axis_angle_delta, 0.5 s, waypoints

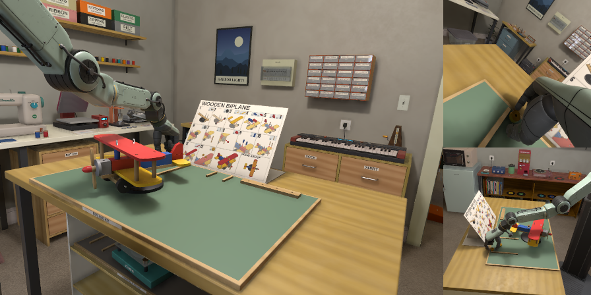R 641 -509 31, 0 0 -100, 68 -73 0, 22, tips 20 28 149, 20 84 150, 8 52 90, -14 48 80. Base. Camera -495 -254 332, 89 -40 -22, -40 -91 5

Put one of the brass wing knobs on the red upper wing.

position: 0.0 0.0 0.0; gripper: 0.7; thumb: 0.0 0.8 0.0; index: 0.0 -0.5 0.0; middle: 0.0 0.0 0.0; ring: 0.0 -0.1 0.0
base: 0.0 0.0 0.0
